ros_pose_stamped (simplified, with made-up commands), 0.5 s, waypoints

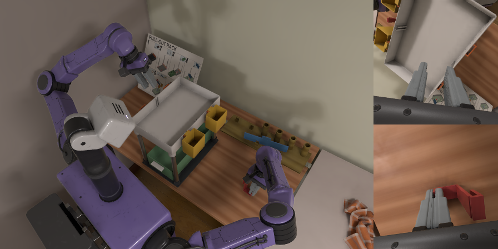R 521 -189 31, -26 -1 -97, -5 100 0, 3. L 402 264 435, 21 -30 -93, -44 82 -37, 30. Base. Camera -29 -449 1186, 41 49 -77, 72 -69 -5
right_pose: {position: {x: 0.5211, y: -0.1888, z: 0.0306}, orientation: {x: 0.023, y: -0.991, z: 0.001, w: 0.129}}
right_gripper: {position: 0.0028}
left_pose: {position: {x: 0.4024, y: 0.2644, z: 0.4348}, orientation: {x: -0.241, y: 0.952, z: -0.177, w: 0.066}}
left_gripper: {position: 0.0302}
base: {forward: 0.0000, left: 0.0000, turn_left: 0.000}

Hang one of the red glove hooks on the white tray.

right_pose: {position: {x: 0.5226, y: -0.1916, z: 0.0840}, orientation: {x: 0.023, y: -0.991, z: 0.001, w: 0.129}}
right_gripper: {position: 0.0003}
left_pose: {position: {x: 0.4023, y: 0.2644, z: 0.4349}, orientation: {x: -0.241, y: 0.952, z: -0.177, w: 0.066}}
